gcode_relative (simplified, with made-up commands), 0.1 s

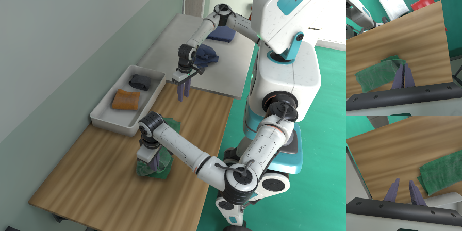R 442 -82 895, 0 -1 -100, 47 88 0, 35. L 440 389 939, 1 -10 -99, 23 97 -10, 4. Base. Camera 242 941 1788, 17 -69 -70, -96 -26 3

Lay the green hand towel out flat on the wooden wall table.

T1 G91 G1 X1.1 Y12.3 Z-6.4 A0.1 B0.2 C-6.9 S35.3
T2 G91 G1 X0.0 Y0.0 Z0.0 A0.0 B0.0 C0.0 S0.0
